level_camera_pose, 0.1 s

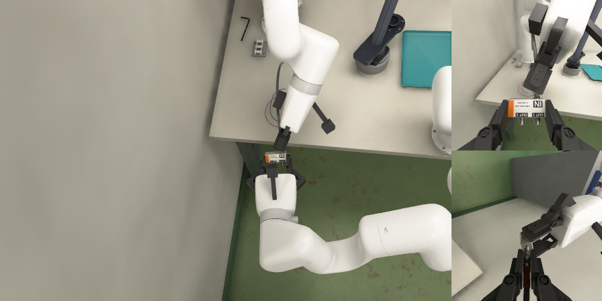R -57 1046 425, -43 67 -61, -13 -71 -69, 10. L -77 1074 370, 2 27 96, 100 0 -2, 54. Camera 1247, -18 92 36, 98 19 0
R486762356457567439487429431010 L481769342502527596600500498054

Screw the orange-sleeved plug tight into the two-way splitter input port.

R485761356466581453439443446000 L481768342502527596600500498045
